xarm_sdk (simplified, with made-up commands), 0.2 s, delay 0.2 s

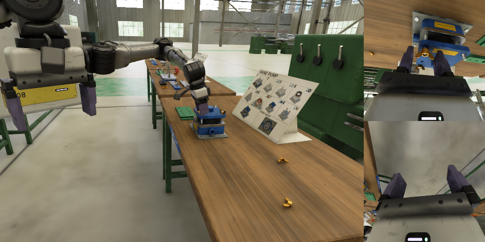R 519 -77 1131, 0 0 -100, 0 -100 0, 94. L 301 555 951, 14 23 -96, -84 54 0, 47. Camera 911 -175 1256, -66 66 -36, 70 72 2
right.set_servo_cartesian([519.1, -77.4, 1131.3, 180.0, 0.0, 0.0])
right.set_gripper_position(850)
left.set_servo_cartesian([300.9, 555.1, 951.2, -180.0, 15.5, -122.6])
left.set_gripper_position(421)

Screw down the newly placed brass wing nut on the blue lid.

left.set_servo_cartesian([296.6, 552.8, 986.0, -179.9, 12.9, -127.2])
left.set_gripper_position(59)
